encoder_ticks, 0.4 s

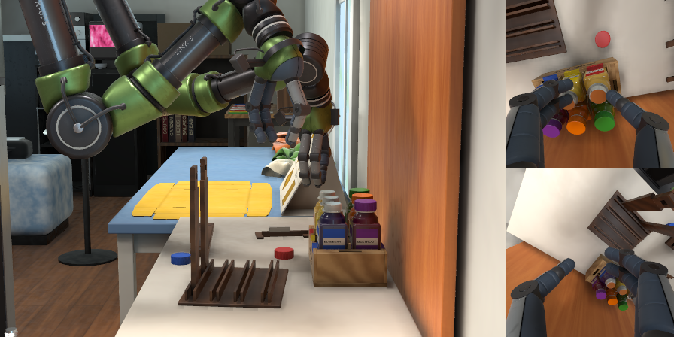R joints -9 8 126 -35 -107 -140, 487 -220 284, 0 0 -100, -64 77 0, 41, tips 0 -30 145, 12 28 147, -12 29 146. L joints -26 22 86 -39 -107 -95, 564 49 171, 0 -5 -100, 34 94 -5, 45, tips 0 32 146, 12 -31 146, -12 -31 147. Torso joints 723. Base. Camera 475 -1487 425, -2 99 -15, 100 2 0
1951,2139,3479,1654,835,458,41,0,-30,145,12,28,147,-12,29,146,1749,2294,3028,1603,829,966,45,0,32,146,12,-31,146,-12,-31,147,723,0,0,2048

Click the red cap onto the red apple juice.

1951,2139,3477,1653,836,458,41,0,-29,145,12,28,147,-12,28,146,1774,2148,3062,1632,925,1031,45,0,32,145,12,-31,146,-12,-31,146,723,0,0,2048
